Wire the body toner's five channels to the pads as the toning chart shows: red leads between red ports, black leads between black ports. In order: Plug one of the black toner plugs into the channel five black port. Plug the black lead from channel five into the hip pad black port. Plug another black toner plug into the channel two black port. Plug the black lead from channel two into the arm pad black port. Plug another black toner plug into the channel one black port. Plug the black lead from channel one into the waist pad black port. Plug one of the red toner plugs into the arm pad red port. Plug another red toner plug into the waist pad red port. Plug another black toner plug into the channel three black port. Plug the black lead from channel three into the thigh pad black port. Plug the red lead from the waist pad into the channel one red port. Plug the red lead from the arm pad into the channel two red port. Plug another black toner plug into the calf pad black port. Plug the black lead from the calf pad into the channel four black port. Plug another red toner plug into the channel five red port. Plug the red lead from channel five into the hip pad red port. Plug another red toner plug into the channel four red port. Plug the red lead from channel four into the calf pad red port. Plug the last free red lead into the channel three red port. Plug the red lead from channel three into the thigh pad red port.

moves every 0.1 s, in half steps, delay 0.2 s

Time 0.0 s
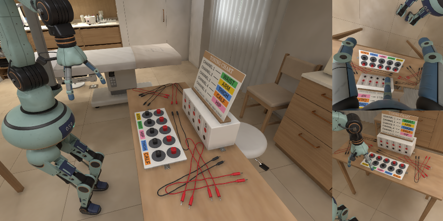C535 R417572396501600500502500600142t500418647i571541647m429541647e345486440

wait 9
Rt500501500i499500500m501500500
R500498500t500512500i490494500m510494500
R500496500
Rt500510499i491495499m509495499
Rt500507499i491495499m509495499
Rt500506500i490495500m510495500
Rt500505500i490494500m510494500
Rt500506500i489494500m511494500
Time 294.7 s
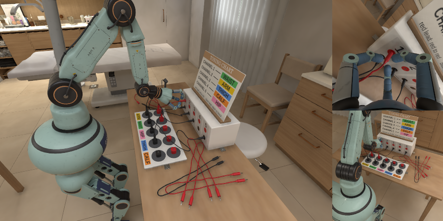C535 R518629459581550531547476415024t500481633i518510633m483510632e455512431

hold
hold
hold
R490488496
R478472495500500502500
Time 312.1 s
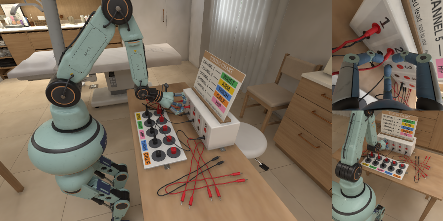C535 R522628443583551521546457422022t500481633i517509633m484509632e456511424

hold
R498498500
R490488498
R482474491498498502500
R481456477486496511500
R483440459473494521500
R486438439471496527500
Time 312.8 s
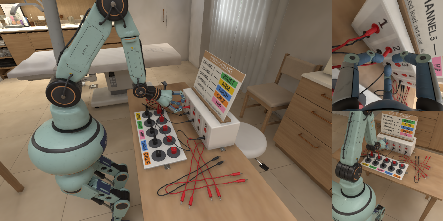C535 R518621440580557519550454427021t500481633i516509633m484509632e448504421

R491446422473498531500
R500458404477502531500
R506472400483506529500
R507486426489506522500
R506496458494504512500
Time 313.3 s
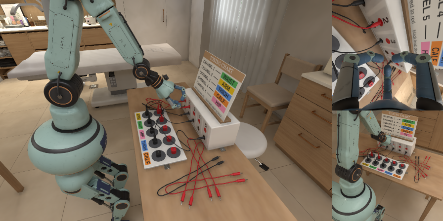C535 R517610416562579505562455436021t500481633i516509633m484509632e426491410

R505500474496504508500
R503500474498504508500
R503498470496504508500
R503498472498502506500
R503500478500500506500
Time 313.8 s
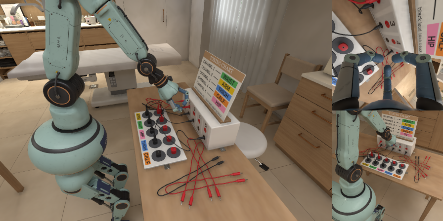C535 R517609410556583501563458435021t500481633i516509633m484509632e426491408

R503500478500500506500
R503500476500500506500
R501500476500500506500
R506500450499502516500
R511500414499502532500
